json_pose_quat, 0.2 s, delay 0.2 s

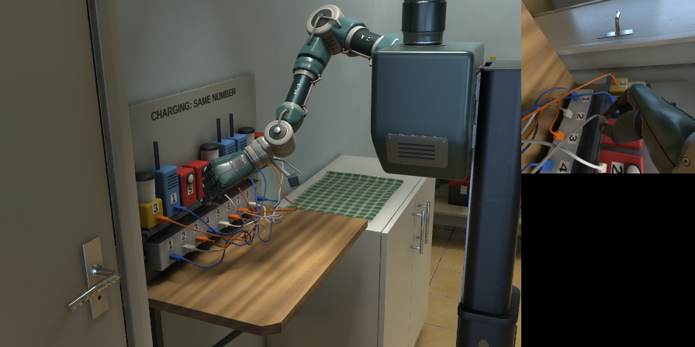R 535 -22 180, 70 0 -71, 14 98 13, 0, tips 15 37 124, 16 59 126, 7 46 63, -10 42 56, -22 42 51. Base. Camera -146 1043 625, 43 -85 -29, -90 -44 -3
{"arm": {"position": [0.535, -0.022, 0.180], "rotation": [0.377, 0.091, 0.921, 0.036], "gripper": 0.000, "thumb": [0.015, 0.037, 0.124], "index": [0.016, 0.059, 0.126], "middle": [0.007, 0.046, 0.063], "ring": [-0.010, 0.042, 0.056], "little": [-0.022, 0.042, 0.051]}, "base": [0.000, 0.000, 0.000]}

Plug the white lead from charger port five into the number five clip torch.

{"arm": {"position": [0.546, -0.023, 0.183], "rotation": [0.389, 0.096, 0.916, 0.023], "thumb": [0.018, 0.060, 0.115], "index": [0.021, 0.035, 0.116], "middle": [0.007, 0.045, 0.063], "ring": [-0.011, 0.042, 0.057], "little": [-0.021, 0.041, 0.051]}}
